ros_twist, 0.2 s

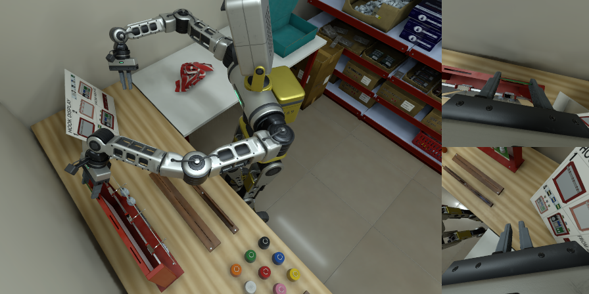R 523 -291 325, 14 48 -87, 96 -28 0, 15. L 692 167 336, 50 22 -84, 40 -92 0, 59. Base. Camera 381 631 1147, -16 -51 -84, -96 29 1

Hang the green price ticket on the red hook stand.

right_twist: {linear: {x: 0.000, y: 0.000, z: 0.000}, angular: {x: 0.00, y: 0.00, z: 0.00}}
right_gripper: {position: 0.015}
left_twist: {linear: {x: -0.003, y: -0.005, z: -0.016}, angular: {x: 0.00, y: 0.00, z: 0.00}}
left_gripper: {position: 0.054}
cmd_vel: {linear: {x: 0.000, y: 0.000}, angular: {z: 0.00}}
